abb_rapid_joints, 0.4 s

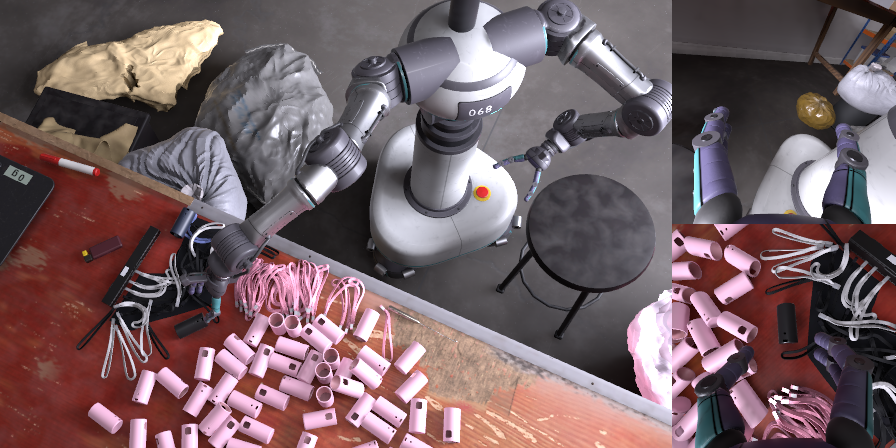R joints 122 30 -66 55 -139 42 -77, 298 -624 812, 14 -56 -82, -99 -12 -8, 50, tips 0 -31 96, 8 30 97, -8 30 97. L joints 86 28 6 125 -81 63 58, 184 77 592, 29 -88 -37, -91 -37 17, 83, tips 0 50 96, 8 -49 97, -8 -49 97. Torso joints 105. Camera 751 -454 2070, -38 8 -92, 32 94 -5
T_ROB_R: MoveAbsJ [121.7,29.7,-65.9,54.8,-139.3,42.3,-77.1], vmax, fine, tool0;
T_ROB_R: g_MoveTo 50.0;
T_ROB_R: Set_thumb [0.0,-31.0,96.1];
T_ROB_R: Set_index [7.6,30.3,97.1];
T_ROB_R: Set_middle [-7.6,30.3,97.1];
T_ROB_L: MoveAbsJ [85.8,28.3,6.1,124.6,-81.1,63.5,58.3], vmax, fine, tool0;
T_ROB_L: g_MoveTo 83.2;
T_ROB_L: Set_thumb [0.0,50.0,96.0];
T_ROB_L: Set_index [7.6,-49.4,96.7];
T_ROB_L: Set_middle [-7.6,-49.4,96.7];
Set_torso [105.5];

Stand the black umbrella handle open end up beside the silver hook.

T_ROB_R: MoveAbsJ [109.7,38.3,-60.5,42.4,-136.7,41.0,-74.3], vmax, fine, tool0;
T_ROB_R: g_MoveTo 23.7;
T_ROB_R: Set_thumb [0.0,-12.6,93.1];
T_ROB_R: Set_index [7.6,15.6,95.1];
T_ROB_R: Set_middle [-7.6,15.6,95.1];
T_ROB_L: MoveAbsJ [85.7,28.3,6.1,124.5,-81.1,63.5,58.3], vmax, fine, tool0;
